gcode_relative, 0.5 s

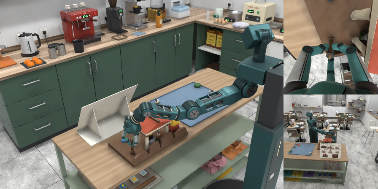R 370 605 108, 4 6 -100, -71 -70 -7, 10, tips 0 -15 152, 11 6 152, -11 6 152. Base. Camera -636 1324 1111, 68 -54 -49, -64 -77 -4

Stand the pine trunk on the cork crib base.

G91 G1 X0.1 Y0.1 Z-2.6 A0.0 B0.0 C0.0 S10.8
M100 (thumb) 0.0 -8.9 3.9
M100 (index) 10.1 7.0 5.1
M100 (middle) -11.0 8.0 6.0
